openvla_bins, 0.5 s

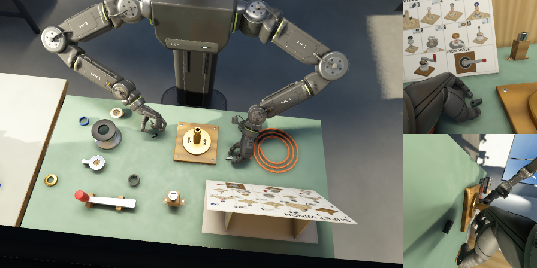R -186 -4 1078, 5 98 19, 100 -6 7, 25, tips 13 13 91, 13 65 92, 5 37 62, -9 34 56, -18 34 49. L 121 92 1085, -56 45 70, -23 -89 39, 14, tips 13 -21 105, 13 -58 105, 5 -37 63, -8 -34 56, -18 -33 50. Camera 1819, 4 -41 -91

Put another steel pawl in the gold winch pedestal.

128 128 128 128 128 128 80 128 128 128 128 128 128 128 128 128 128 128 128 128 128 128 126 129 129 128 128 128 41 128 125 128 128 129 128 128 128 128 128 128 128 128 128 128
